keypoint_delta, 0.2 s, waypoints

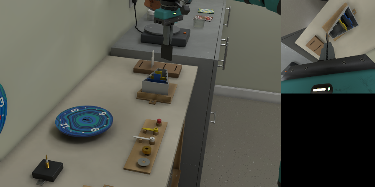R 111 391 1189, 1 100 0, -69 1 -73, 2. Camera 568, 1 46 89, 100 -3 0

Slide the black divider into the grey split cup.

R481507458489500500507500499
